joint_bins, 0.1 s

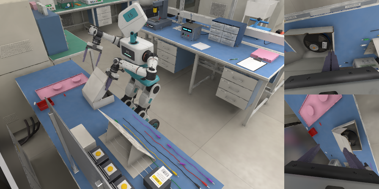R joints 123 26 -88 98 92 -86 21, 517 -52 1125, 54 10 -83, -69 62 -37, 101. L joints 98 48 -85 119 72 -83 71, 513 164 963, 51 -6 -86, 3 100 -5, 2. Torso joints 291. Base. Camera 1107 1333 1909, -51 -60 -62, -76 65 0

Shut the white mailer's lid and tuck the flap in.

125 121 129 116 128 130 101 231 128 128 128 128 128 128 128 0 128 128 128 128
